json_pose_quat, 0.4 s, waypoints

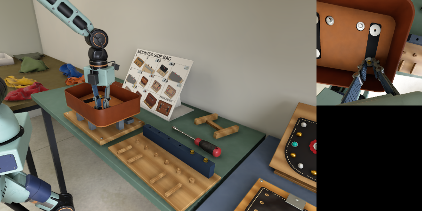R 373 53 103, -1 1 -100, 74 -68 -1, 20. Base. Camera 276 -727 477, 36 84 -41, 92 -39 2
{"arm": {"position": [0.373, 0.053, 0.103], "rotation": [0.004, -0.916, -0.402, 0.003], "gripper": 0.020}, "base": [0.000, 0.000, 0.000]}

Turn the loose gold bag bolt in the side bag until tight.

{"arm": {"position": [0.372, 0.052, 0.103], "rotation": [0.006, -0.663, -0.749, 0.002]}}
